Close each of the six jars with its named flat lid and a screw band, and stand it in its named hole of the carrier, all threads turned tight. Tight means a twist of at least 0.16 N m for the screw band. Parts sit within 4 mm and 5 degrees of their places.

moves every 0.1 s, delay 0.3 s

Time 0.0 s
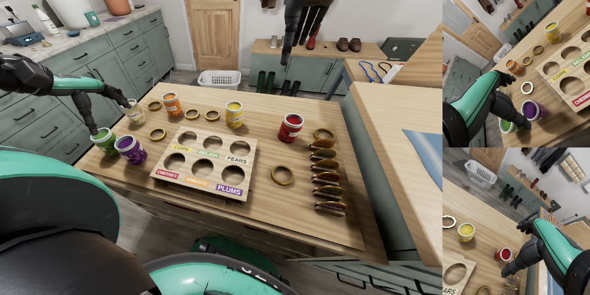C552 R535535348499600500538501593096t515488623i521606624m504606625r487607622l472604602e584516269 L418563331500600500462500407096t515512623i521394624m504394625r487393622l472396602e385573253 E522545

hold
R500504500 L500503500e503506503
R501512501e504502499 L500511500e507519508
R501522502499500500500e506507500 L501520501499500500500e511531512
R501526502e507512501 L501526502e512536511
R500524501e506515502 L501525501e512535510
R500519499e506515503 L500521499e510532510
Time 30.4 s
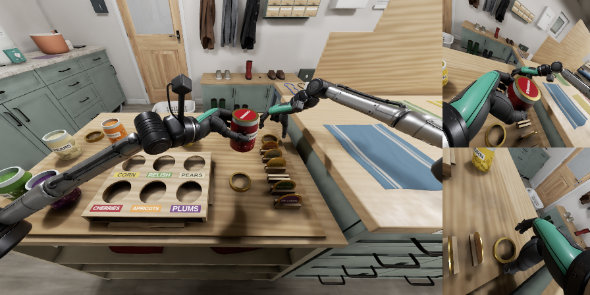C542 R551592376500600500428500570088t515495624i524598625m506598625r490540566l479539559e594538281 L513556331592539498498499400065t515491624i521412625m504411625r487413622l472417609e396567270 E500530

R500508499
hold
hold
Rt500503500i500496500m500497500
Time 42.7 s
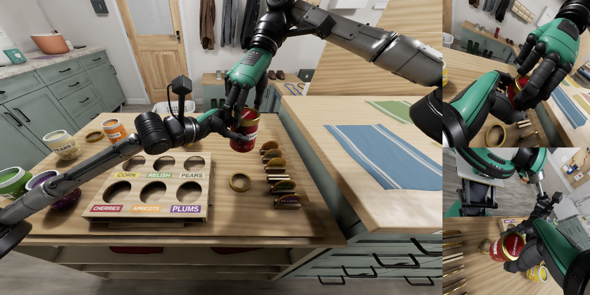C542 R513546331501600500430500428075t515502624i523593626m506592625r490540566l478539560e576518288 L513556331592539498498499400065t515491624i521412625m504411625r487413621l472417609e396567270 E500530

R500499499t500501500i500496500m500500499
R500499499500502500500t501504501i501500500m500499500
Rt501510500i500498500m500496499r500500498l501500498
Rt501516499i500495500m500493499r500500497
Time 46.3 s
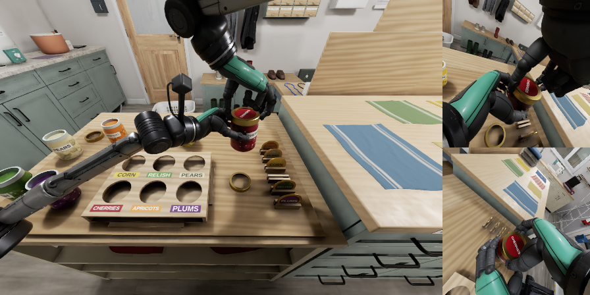C542 R513547332502600500600498508066t513507624i523587625m506588625r490543555l478542551e553488278 L513556331592539498498499400065t515491624i521411625m504411625r487413621l472417609e397567271 E500530

R500500499499511500500
R500500499499516500500e488504503
R500499500499520500500
R499499499499519500500m500490499e484504502
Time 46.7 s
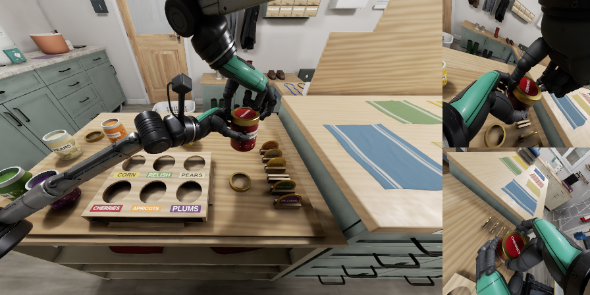C542 R513547332502600500600498503066t514507624i523588625m506588625r490543555l478542551e552489278 L513556331592539498498499400065t515491624i521411625m504411625r487413621l472417609e396567271 E500530

R499500499499515500500t507521499i499492500e485501500
R500499499499509500500t510521499
hold
R500499498499502500500t512521499
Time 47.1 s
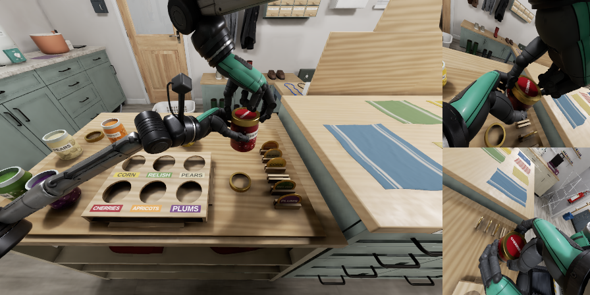C542 R513547332502600499598498479066t510508624i524588625m507589625r490543555l478542551e548490279 L513556331592539497498499400065t514491624i521412625m504411625r487413621l472417609e396566271 E500530

hold
Rt513521498m499489499
B500505500
Rt513521498i497492500 B500512500
B500522500
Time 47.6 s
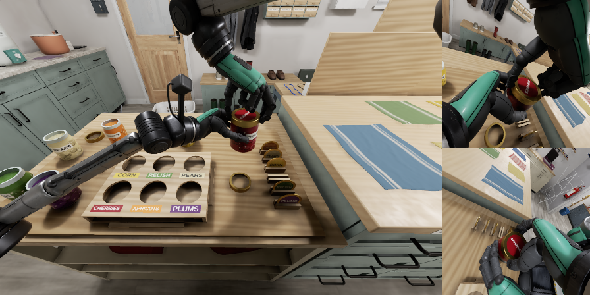C542 R513547332502600499597498474065t510508624i524587625m507589625r490543555l478542551e546490279 L513556331592539497497499400065t514491624i521412625m504411625r487413621l472417609e396566271 E500530

B500531500
Lt505457489r501507500 B500540499
R497499500 B500547499
B500552499
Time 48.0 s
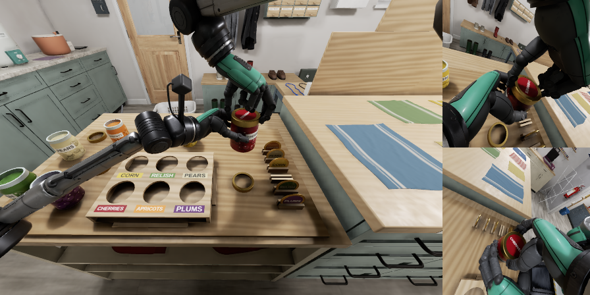C542 R513547332502600499597498474066t513508624i523588626m506589625r490543555l478542551e545490279 L513556331592539497497499400065t514491624i521411625m504411625r487413621l472417609e395566271 E500530

B500557499
B500560499
B500563499
B500563500
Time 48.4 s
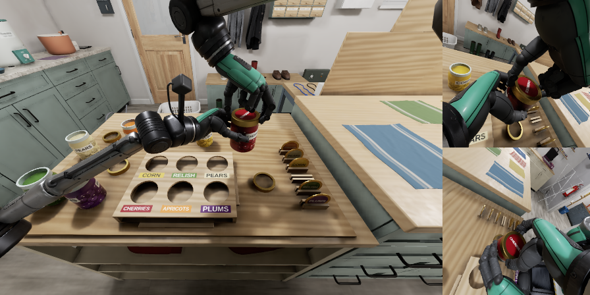C542 R513547332502600499597498474066t514508624i523588625m506588625r490543555l478542551e545490279 L513556331592539497497499400065t515491624i521411625m504411625r487413621l472417609e396566271 E500530

B499563499
B499560499
B500557499
B500552500
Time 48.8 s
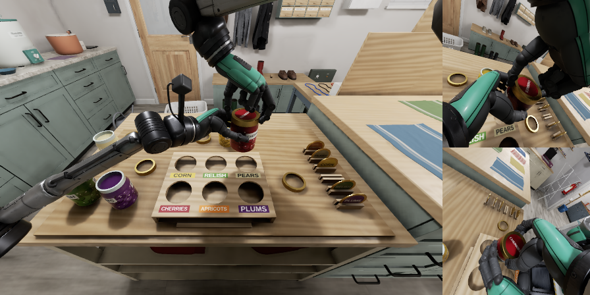C542 R513547332502600499597498474066t515508624i523588625m506588625r490543555l478542551e546490279 L513556331592539497497499400065t515491624i521411625m504411625r487413621l472417609e396566271 E500530

B500546500
B500539500
B500531499
B500523499
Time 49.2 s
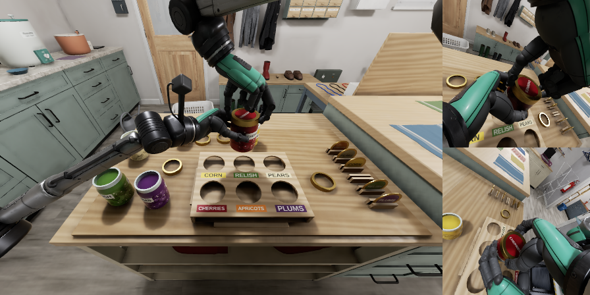C542 R513547332502600499597497474066t515508624i523588625m506588626r490543555l478542551e546490279 L513556331592539497498499400065t515491624i521411625m504411625r487413621l472417609e397566271 E500530

B500513500
hold
hold
hold
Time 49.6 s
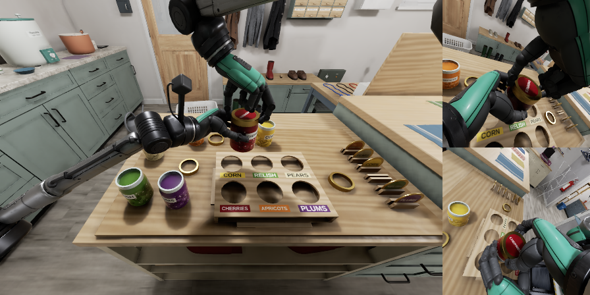C542 R513547332502600499597497474066t515508624i523588625m506588626r490543555l478542551e546490279 L513556331592539497498499400065t515491624i521411625m504411625r487413621l472417609e397566271 E500530

hold
Rt507521498i499491500
hold
hold
